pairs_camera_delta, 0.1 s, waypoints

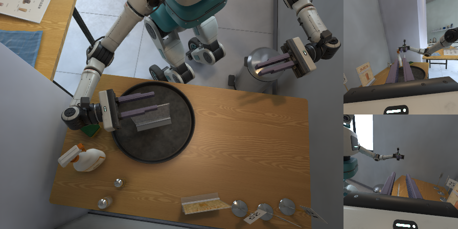R -65 -44 737, 97 -22 9, 23 94 -26, 36. L 299 -151 739, -94 31 -12, -33 -91 25, 14. Camera 978, 0 -26 -97

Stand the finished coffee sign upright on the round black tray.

R: position x=+1 y=-3 z=-10 rotation rx=+0.1 ry=+0.4 rz=-0.1 | L: position x=+0 y=+0 z=+0 rotation rx=+0.3 ry=+0.0 rz=+0.0
